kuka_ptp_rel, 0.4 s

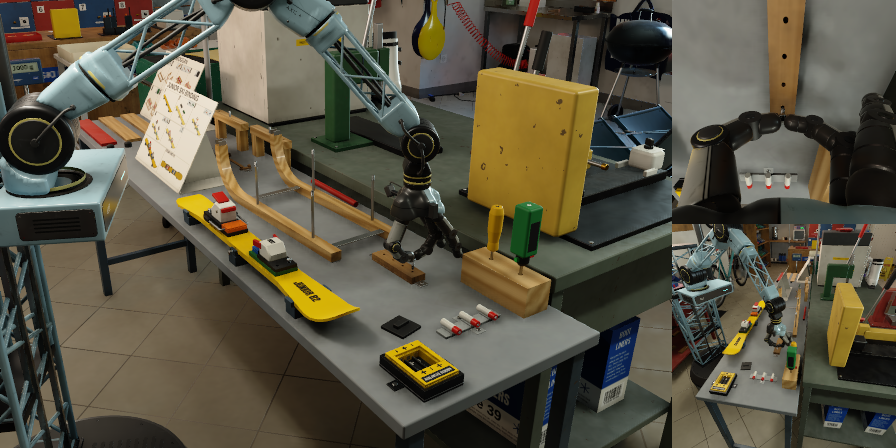R joints -6 52 -10 88 12 41 -33, 814 -14 52, 1 0 -100, 92 40 1, 3, tips 0 -16 158, 30 107 171, 0 10 161, -30 104 172. Torso joints 555. Base. Camera 432 -1310 722, 14 91 -40, 99 -16 0

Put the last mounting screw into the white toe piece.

PTP_REL {A1 0.02, A2 -0.11, A3 0.00, A4 0.08, A5 -0.02, A6 0.02, A7 -0.02}
GRIP(0.0)
SET_index({index_x 0.0, index_y -7.3, index_z 4.0})
SET_ring({ring_x 0.0, ring_y -5.5, ring_z 2.0})
